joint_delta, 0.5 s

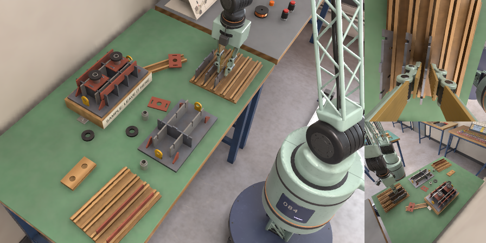R joints 113 23 132 0 25 66, -176 -495 887, 0 0 -100, -2 100 0, 19. Torso joints 21. Base. Camera 878 -60 2001, -52 -31 -80, -54 84 3

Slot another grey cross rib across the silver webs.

R500498499500503500481 B500500500
